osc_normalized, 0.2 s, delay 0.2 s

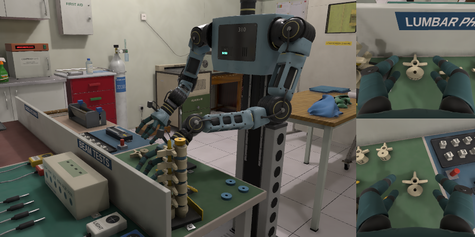R 434 -207 90, 71 -14 -69, -19 -98 0, 76, tips 19 -46 131, 19 46 131, -19 46 131, -19 -46 131. L 622 103 80, 81 -2 -59, -2 -100 1, 66, tips 19 41 131, 19 -41 131, -19 -41 131, -19 41 131. Base. Camera 1064 781 484, -61 -74 -26, -77 64 0

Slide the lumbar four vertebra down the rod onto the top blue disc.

[0.000, 0.000, 0.000, 0.000, 0.000, 0.000, -0.36, 0.000, 0.000, 0.000, 0.000, 0.000, 0.000, 0.000, 0.000, 0.000, 0.000, 0.000, 0.000, 0.029, 0.004, -0.104, 0.000, 0.000, 0.000, -0.19, 0.000, 0.000, 0.000, 0.000, 0.000, 0.000, 0.000, 0.000, 0.000, 0.000, 0.000, 0.000, 0.000, 0.000, 0.000]
